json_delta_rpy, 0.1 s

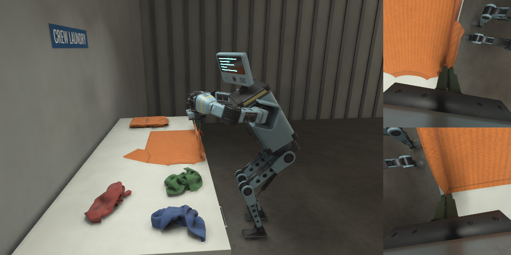R 483 -277 872, -13 0 -99, 99 1 -13, 3. L 486 233 978, -14 0 -99, -99 0 14, 4. Base. Camera 610 1854 1489, -4 -95 -29, -100 5 -2

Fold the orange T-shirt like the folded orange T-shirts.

{"right": {"position": {"x": -7.3, "y": -0.3, "z": 0.3}, "grip": 0.05}, "left": {"position": {"x": -6.7, "y": 0.0, "z": -0.3}, "grip": 0.05}, "base": {"forward": 7.3, "left": 0.0, "turn_left": 0.0}}
